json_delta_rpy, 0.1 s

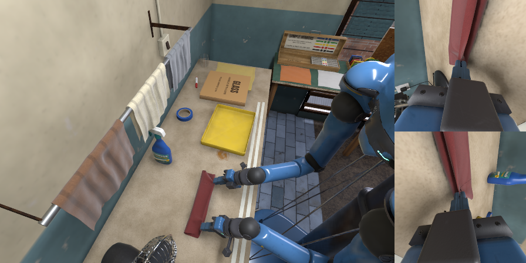R 495 -70 884, 77 -3 -64, 64 -2 77, 2. L 503 160 885, 76 -3 -65, -65 2 -76, 2. Base. Camera 449 448 1845, 18 -64 -75, -97 -26 -1

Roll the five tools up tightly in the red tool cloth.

{"right": {"position": {"x": 1.6, "y": 0.0, "z": 4.8}, "grip": 0.05}, "left": {"position": {"x": 1.6, "y": -0.1, "z": 5.8}, "grip": 0.04}}
